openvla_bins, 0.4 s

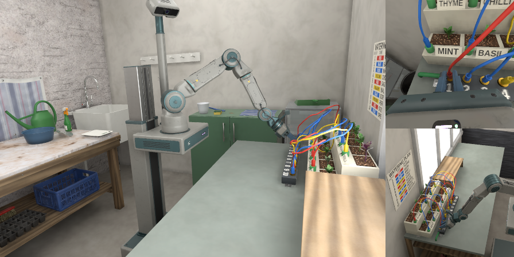R 563 67 1361, 77 64 -4, -25 24 -94, 13. Base. Camera 472, -6 -97 -23

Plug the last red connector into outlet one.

128 129 128 128 128 129 55 128 128 128
